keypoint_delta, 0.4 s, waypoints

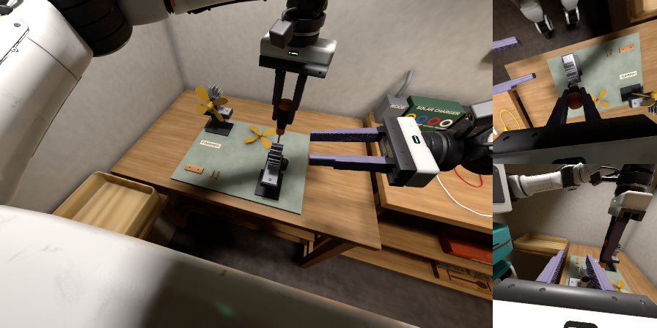R 141 262 240, -94 23 25, 25 0 97, 56. L 94 278 361, 1 100 0, -91 1 40, 28. Base. Head 15 53. Camera 556, 0 80 60, 100 0 0

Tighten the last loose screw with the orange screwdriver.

R500501501 L500494500505500479495500521 B499500501 E503497
